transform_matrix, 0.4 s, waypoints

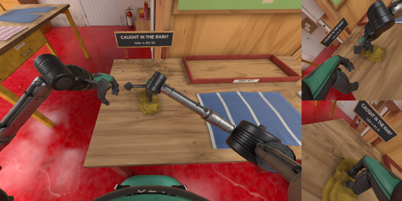R 525 6 841, 0 0 -100, 100 8 0, 7, tips 14 24 124, 23 46 124, 6 46 125, -10 40 58, -21 40 53. L 419 159 962, 0 -1 -100, -95 31 0, 40, tips 15 -19 124, 23 -74 125, 6 -74 125, -10 -40 66, -21 -39 59. Base. Head 0 46. Camera 121 0 1316, 62 0 -78, 0 -100 0
right matrix: -0.077 0.997 0.004 0.525 0.997 0.077 0.003 0.006 0.002 0.004 -1.000 0.841; gripper: 0.007; thumb: 0.014 0.024 0.124; index: 0.023 0.046 0.124; middle: 0.006 0.046 0.125; ring: -0.010 0.040 0.058; little: -0.021 0.040 0.053
left matrix: -0.309 -0.951 -0.003 0.419 -0.951 0.309 -0.007 0.159 0.007 0.001 -1.000 0.962; gripper: 0.040; thumb: 0.015 -0.019 0.124; index: 0.023 -0.074 0.125; middle: 0.006 -0.074 0.125; ring: -0.010 -0.040 0.066; little: -0.021 -0.039 0.059
base: 0.000 0.000 0.000
head: 0.001 0.800

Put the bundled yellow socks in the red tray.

right matrix: -0.079 0.997 0.003 0.525 0.997 0.079 0.001 0.001 0.000 0.003 -1.000 0.882; gripper: 0.000; thumb: 0.020 0.070 0.103; index: 0.016 0.027 0.114; middle: 0.003 0.028 0.112; ring: -0.010 0.041 0.057; little: -0.021 0.041 0.051
left matrix: -0.309 -0.951 -0.004 0.420 -0.951 0.309 -0.007 0.159 0.008 0.002 -1.000 0.962; thumb: 0.015 -0.020 0.124; ring: -0.010 -0.041 0.066
